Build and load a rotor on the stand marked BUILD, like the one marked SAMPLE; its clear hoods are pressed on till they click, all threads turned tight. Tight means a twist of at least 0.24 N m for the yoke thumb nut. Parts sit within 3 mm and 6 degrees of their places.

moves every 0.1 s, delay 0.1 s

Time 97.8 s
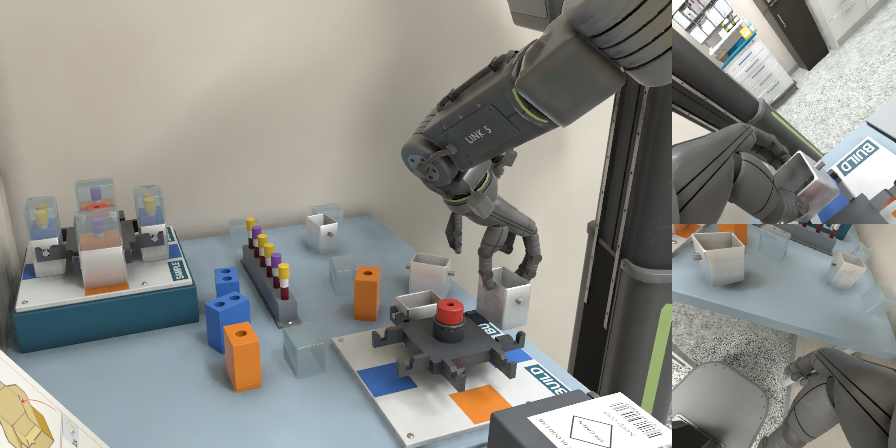C521 R568612522538590478408539500081t513490603i518589604m503590605r489590602l476588586e635529556 L553587429500600500407500464034t514486605i521439605m506439605r491464547l482465543e556502369

L499505501501498499500
L499507501
L500511501
L500514500t501473493i498514497
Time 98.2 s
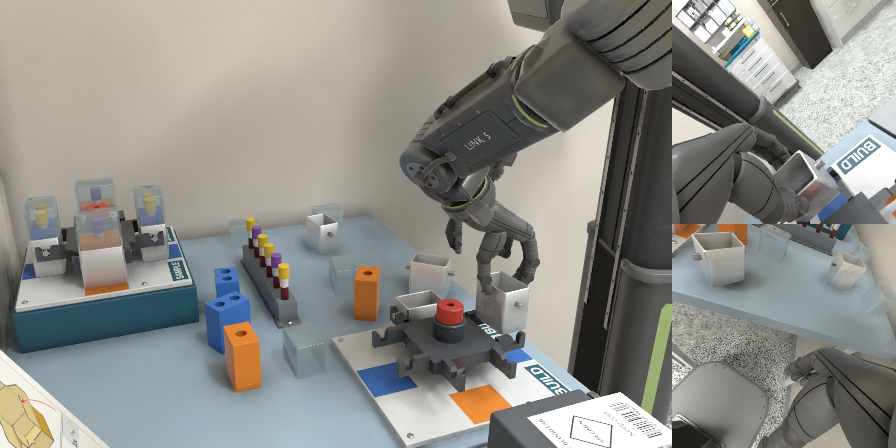C521 R568612522538590478408539500081t513490603i518589604m503590605r489590602l476588586e635529556 L553589429501600501407502463034t514486605i521439605m506439605r491464547l482465543e556504369

L500518499
L501522498
L501524497t506474493i498513497
L501524496
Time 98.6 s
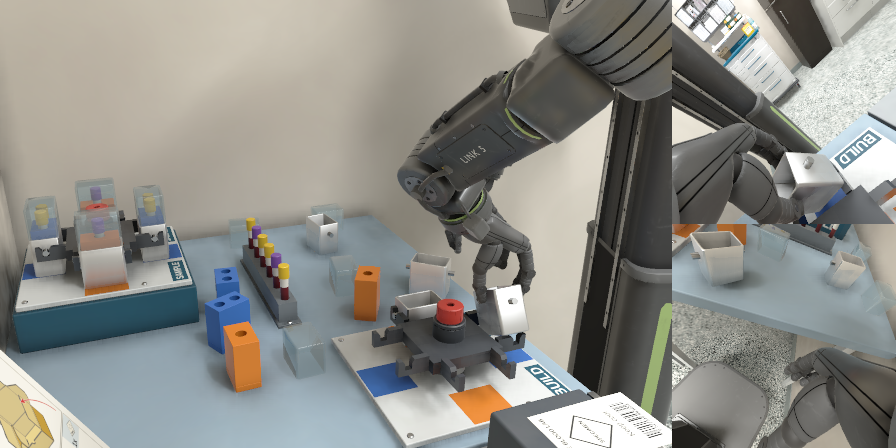C521 R568612522538590477408539500081t513490603i518589604m503590605r489590602l476588586e635529556 L553594431501600501407502463034t508485604i520439605m505438605r491464547l482465543e555507371

L502520495t511474493
L502516495e496505504
hold
L501508497
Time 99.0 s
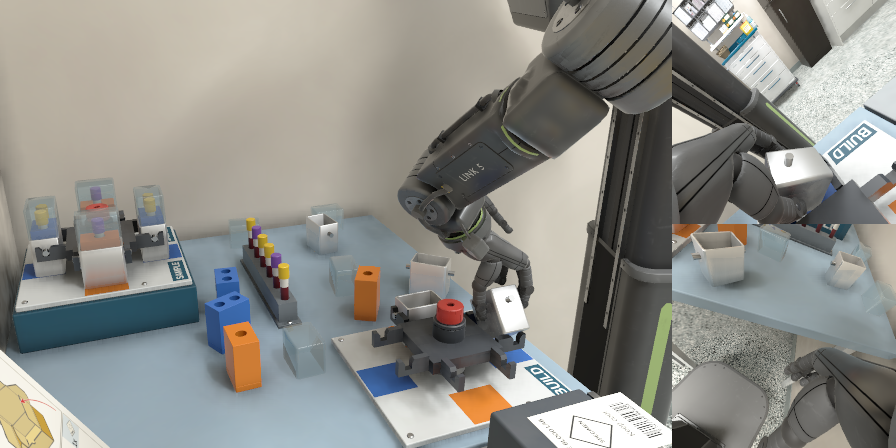C521 R568612522538590478408539500081t513490603i518589604m503590605r489590602l476588586e635529556 L553598430501600502407502463034t512486604i519439605m506439604r491464547l482465543e554508372

Lt503473493
hold
hold
L501500498
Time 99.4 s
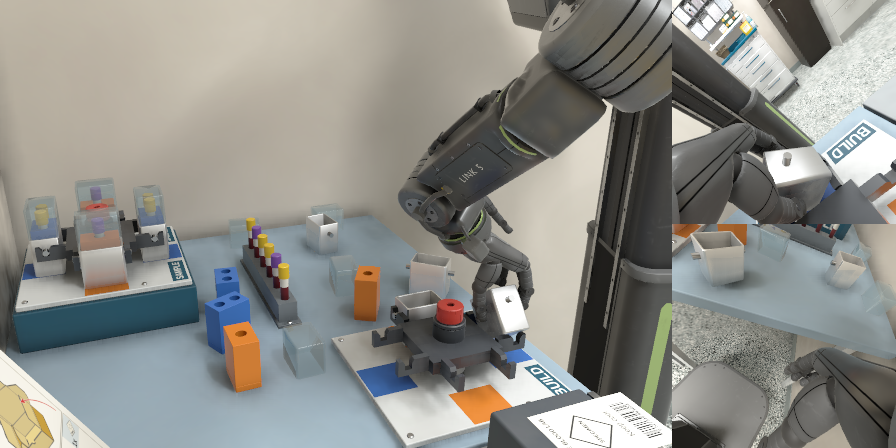C521 R568612522538590478408539500081t513490603i518589604m503590605r489590602l476588586e635529556 L553599430501600501407501463034t511486604i519439605m506439604r491464547l482465543e553508372

L501493498
L501488498
L500483499
L500481500
